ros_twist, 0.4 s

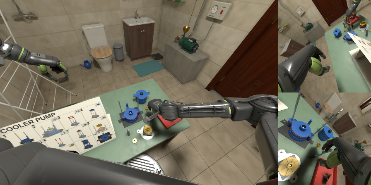R 409 -15 112, 9 -9 -99, 81 58 2, 37, tips 15 20 124, 24 72 126, 6 73 125, -10 40 66, -22 39 59. L 384 481 337, 0 0 -100, -72 70 -1, 17, tips 15 -24 124, 15 -70 125, 7 -43 74, -10 -41 67, -21 -39 60. Base. Head 11 50. Camera 98 18 663, 63 12 -77, 19 -98 0

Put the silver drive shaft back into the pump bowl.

right_twist: {linear: {x: 0.000, y: -0.001, z: -0.102}, angular: {x: 0.00, y: 0.00, z: 0.00}}
right_gripper: {position: 0.024}
right_thumb: {thumb_x: 0.000, thumb_y: 0.013, thumb_z: 0.000}
right_index: {index_x: 0.000, index_y: -0.021, index_z: 0.000}
right_middle: {middle_x: 0.000, middle_y: -0.017, middle_z: 0.000}
right_ring: {ring_x: 0.000, ring_y: 0.000, ring_z: 0.000}
right_little: {little_x: 0.000, little_y: 0.000, little_z: 0.000}
left_twist: {linear: {x: 0.000, y: 0.000, z: 0.000}, angular: {x: 0.00, y: 0.00, z: 0.00}}
left_gripper: {position: 0.017}
left_thumb: {thumb_x: 0.000, thumb_y: 0.000, thumb_z: 0.000}
left_index: {index_x: 0.000, index_y: 0.000, index_z: 0.000}
left_middle: {middle_x: 0.000, middle_y: 0.000, middle_z: 0.000}
left_ring: {ring_x: 0.000, ring_y: 0.000, ring_z: 0.000}
left_little: {little_x: 0.000, little_y: 0.000, little_z: 0.000}
cmd_vel: {linear: {x: 0.000, y: 0.000}, angular: {z: 0.000}}
head: {pan: 0.00, tilt: 0.00}
